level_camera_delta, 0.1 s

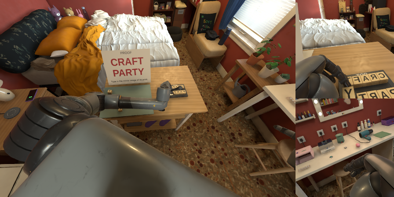R 534 370 70, 39 65 65, 83 6 -55, 96, tips 17 -13 122, 29 106 123, 6 107 125, -18 107 121. L 172 587 446, 52 84 16, 25 3 -97, 13, tips 16 -26 123, 25 -64 125, 6 -46 64, -14 -42 57. Base. Head 27 58. Camera 1449, 0 84 54, 100 0 0

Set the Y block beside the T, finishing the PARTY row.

R499500500 L502505501502496500487t504488498i499511496m500501501r500499500 B500500500
